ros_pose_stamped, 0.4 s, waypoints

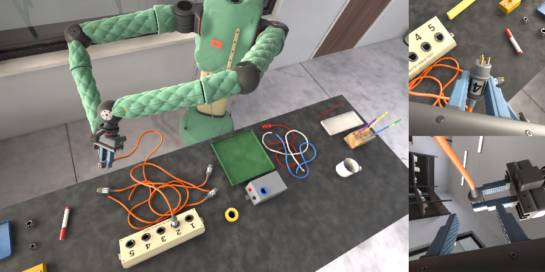R 875 -399 1088, 68 47 57, -65 2 76, 57. L 928 -363 1133, 65 -2 -76, -27 -94 -21, 24. Camera 1223 -14 1986, -51 0 -86, -18 98 11
right_pose: {position: {x: 0.8752, y: -0.3991, z: 1.0876}, orientation: {x: 0.129, y: 0.446, z: 0.688, w: 0.558}}
right_gripper: {position: 0.0566}
left_pose: {position: {x: 0.9279, y: -0.3627, z: 1.1335}, orientation: {x: -0.924, y: 0.166, z: -0.341, w: 0.050}}
left_gripper: {position: 0.0235}

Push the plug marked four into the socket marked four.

right_pose: {position: {x: 0.9131, y: -0.3616, z: 1.1198}, orientation: {x: 0.132, y: 0.448, z: 0.687, w: 0.556}}
right_gripper: {position: 0.0466}
left_pose: {position: {x: 0.9282, y: -0.3626, z: 1.1335}, orientation: {x: -0.924, y: 0.166, z: -0.341, w: 0.051}}
left_gripper: {position: 0.0005}
